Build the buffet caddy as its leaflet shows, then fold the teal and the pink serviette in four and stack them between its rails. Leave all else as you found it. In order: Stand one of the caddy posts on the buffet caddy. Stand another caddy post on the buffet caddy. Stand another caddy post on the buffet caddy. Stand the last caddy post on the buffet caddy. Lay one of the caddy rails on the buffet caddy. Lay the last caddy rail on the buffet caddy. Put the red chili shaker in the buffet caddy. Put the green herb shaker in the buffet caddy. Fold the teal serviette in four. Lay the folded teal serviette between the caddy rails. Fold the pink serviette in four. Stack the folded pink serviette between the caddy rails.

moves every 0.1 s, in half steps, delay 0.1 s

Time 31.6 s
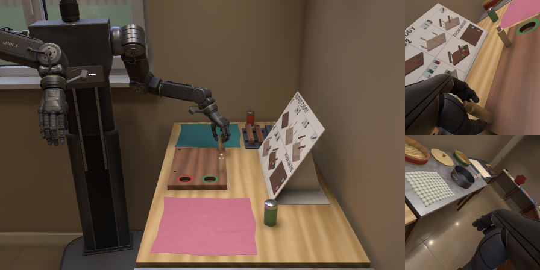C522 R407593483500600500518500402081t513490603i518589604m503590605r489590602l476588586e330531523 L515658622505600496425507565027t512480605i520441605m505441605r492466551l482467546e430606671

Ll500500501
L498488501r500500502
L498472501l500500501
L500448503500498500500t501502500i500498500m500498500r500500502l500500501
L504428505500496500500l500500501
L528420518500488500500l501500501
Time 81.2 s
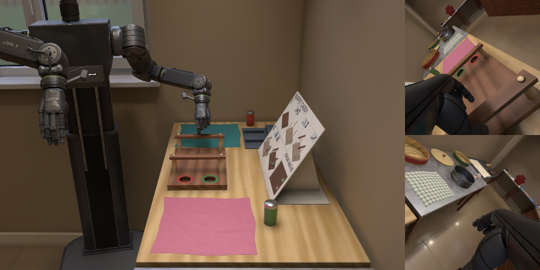C522 R407593483500600500518500402081t513490603i518589604m503590605r489590602l476588586e330531523 L494648622500600499500501600029t512490604i512431605m506464562r491467555l482467550e432594680

L560460585499434498500e469496501
L568474597499426498500e472506495
L573482603499424498500e479510491
L572490605499424498500e488516489
L575492605500424497500e496530480
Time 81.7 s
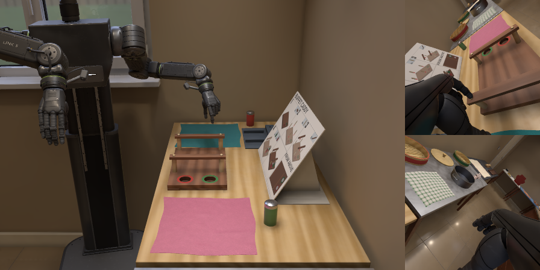C522 R407593483500600500518500402081t513490603i518589604m503590605r489590602l476588586e330531523 L506640638501600498458502591040t512497604i512425605m506464562r491467555l482467550e427593681

L575496605500424497500e506542474
L575496605502424499500e517548467
L575498605502424499500e527548467
L575498605502422499500e536536474
L575500605502422499500
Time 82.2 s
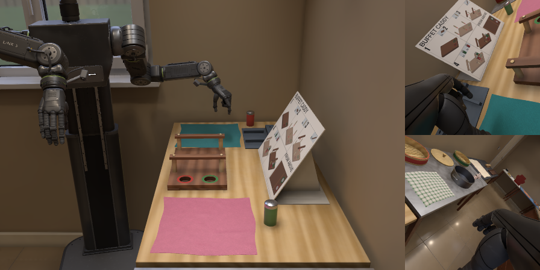C522 R407593483500600500518500402081t513490603i518589604m503590605r489590602l476588586e330531523 L521639658502600499419502558040t512497604i512425605m506464562r491467555l482467550e429600676

L575498605502422499500
L575498605502424499500
L576498606503424497500
L575500605503424497500
L576504603503424497500
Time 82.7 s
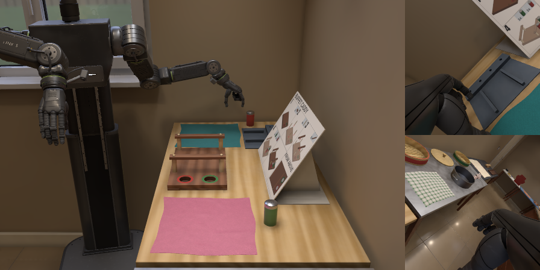C522 R407593483500600500518500402081t513490603i518589604m503590605r489590602l476588586e330531523 L536638679502600499400502509040t512497604i512425605m506464562r491467555l482467550e439602674

L575508602503424497500
L570514596502428499500
L560522585502434499500
L548530567503444497500
L532536544503458497500
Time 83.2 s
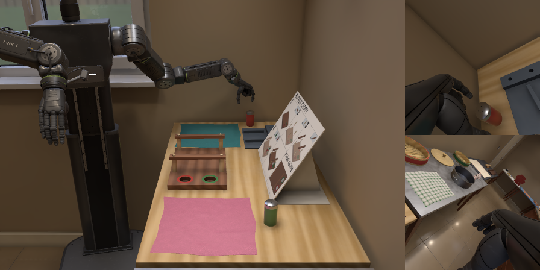C522 R407593483500600500518500402081t513490603i518589604m503590605r489590602l476588586e330531523 L551641699502600500408502460040t512497604i512425605m506464562r491467555l482467550e456601671

L517534523504472499500
hold
L501510504
hold
L498500501
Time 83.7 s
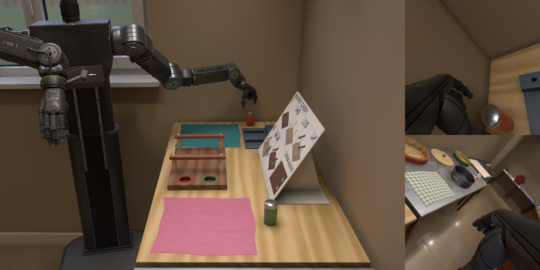C522 R407593483500600500518500402081t513490603i518589604m503590605r489590602l476588586e330531523 L555646705503600502418503443040t512497604i512425605m506464562r491467555l482467550e463601668

hold
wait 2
L502512499t500498500i500502500
L505526496
L506542495499500498500
L503550495
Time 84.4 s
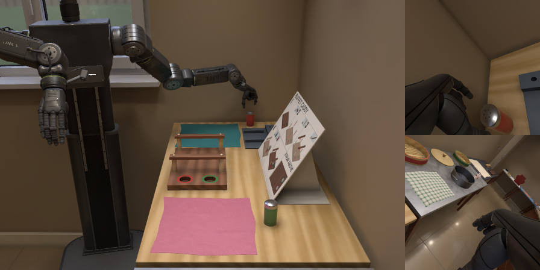C522 R407593483500600500518500402081t513490603i518589604m503590605r489590602l476588586e330531523 L555648704503600502418504443038t512496604i512426605m506464562r491467555l482467550e464601667

L502550496
L500548497
L500538500
L498530501t500498500i500504500
L498518501t500496500i500507500
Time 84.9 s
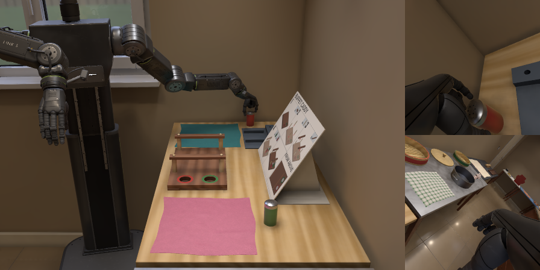C522 R407593483500600500518500402081t513490603i518589604m503590605r489590602l476588586e330531523 L556658703503600502418504443038t512495604i512426605m506464562r491467555l482467550e466603664

Lt500496500
Lt500496500i500506500
Lt500496500i500505500
Lt500496500i500505500
Lt500496500i500500501
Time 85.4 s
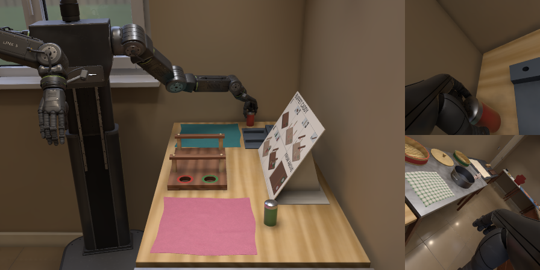C522 R407593483500600500518500402081t513490603i518589604m503590605r489590602l476588586e330531523 L557660703503600502418504443028t512490604i512435605m506464562r491467555l482467550e467603663

Lt500496500i500499500
Lt500496500
Lt500496500
Lt500499500
Lt501495500i501506500
Lt501490499i501512499m500500498r500500498l500500498
Lt501485497i502515497m500500497l501500498
L498498501r500500497
L497486500t501484497i502516497m500500497l501500498
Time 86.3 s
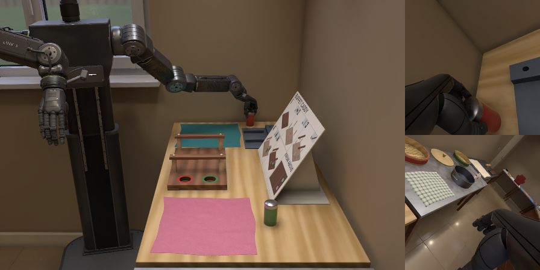C522 R407593483500600500518500402081t513490603i518589604m503590605r489590602l476588586e330531523 L556660703503600502418504443021t513484605i513437605m506464560r492467554l482467548e467603663

L497468500t501486497i501513498m500500497r500500498
L497444503500506500500t500491499i500508499r500500498l500500498
L497422500500516500500t500493499i500507499m500500497r500500498l500500498
L492398488500526500500t501492499i501508499r500500498
L488386468500536500500t501490498i501509498r500499498l500499498
